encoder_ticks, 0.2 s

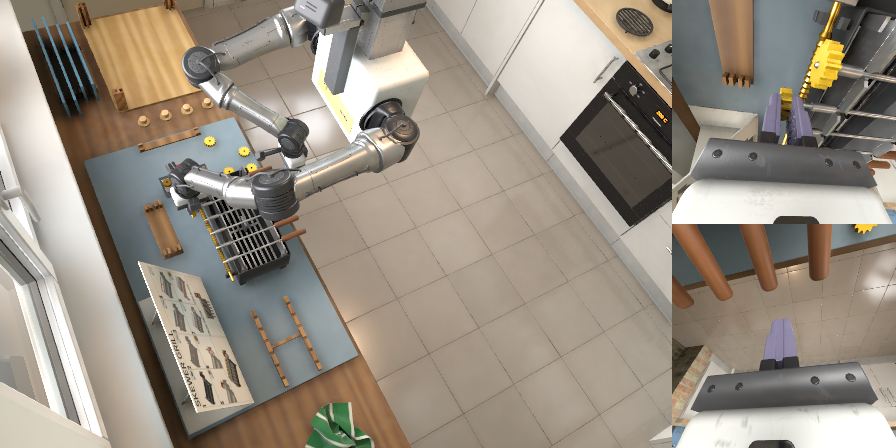R joints 79 5 -111 129 -112 79 -51, 229 34 1002, -2 1 -100, -2 -100 -1, 0. L joints 94 10 -125 79 102 -57 -26, 561 42 988, 0 0 -100, -100 0 0, 12. Torso joints 465. Base. Camera 757 857 2454, -34 -35 -87, -87 46 16
2947,2106,786,3517,775,2949,1469,0,3121,2165,621,2951,3212,1395,1753,12,465,0,0,2048

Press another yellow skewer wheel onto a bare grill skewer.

2933,2090,762,3478,747,2942,1447,0,3121,2166,621,2952,3211,1397,1753,0,465,0,0,2048
